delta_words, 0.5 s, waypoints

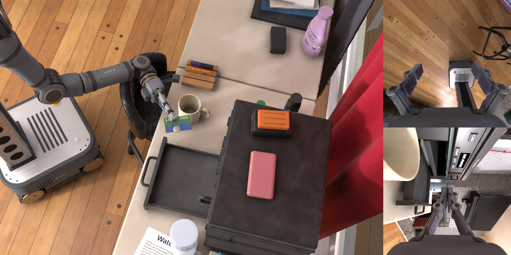R -32 1356 671, 50 -4 -86, 0 -100 5, 1. L -246 1369 1404, 0 100 0, 52 0 -85, 106. Camera 1499, 2 91 42, 100 -2 0

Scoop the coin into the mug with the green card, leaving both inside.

R left 12 down 8 away 81 ccw 6 tipleft 4 close 1 L right 0 tipaway 0
